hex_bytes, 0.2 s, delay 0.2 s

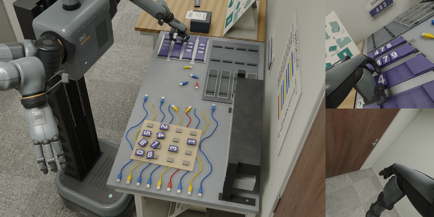R -299 814 614, -1 100 0, 31 0 -95, 96, tips 17 -13 122, 29 106 123, 6 107 125, -18 107 121. L 78 1281 1716, -1 100 -9, -100 0 4, 19, tips 17 -22 108, 26 -70 109, 6 -45 64, -13 -42 57. Base. Camera 1296, -1 73 68, 100 1 0

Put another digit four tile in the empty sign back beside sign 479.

800800800800800800000800800800800800800800800800800800800800800800800800800F70800800800800800800800800800800800800800800800
